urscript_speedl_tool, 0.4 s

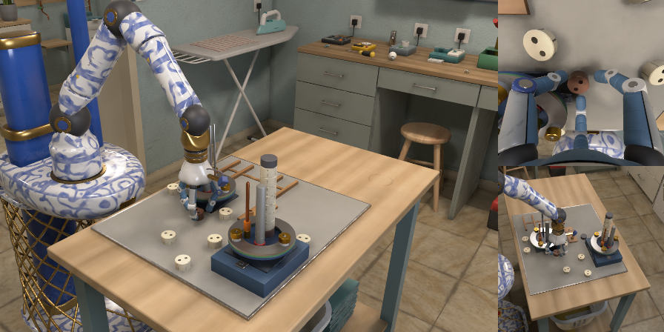R -128 670 1085, -1 100 0, -92 -1 -38, 46, tips 0 -31 147, 27 15 147, -27 15 146. Base. Camera 1538, 1 45 90, 100 -1 0

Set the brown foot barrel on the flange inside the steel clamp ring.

speedl(in_tool([0.001, 0.000, 0.018, 0.00, 0.00, 0.00]), a=5)
rq_move(172)
set_thumb([0.000, 0.000, 0.000])
set_index([0.000, 0.000, 0.000])
set_middle([0.000, 0.000, 0.000])
set_base([0.000, 0.000, 0.000])
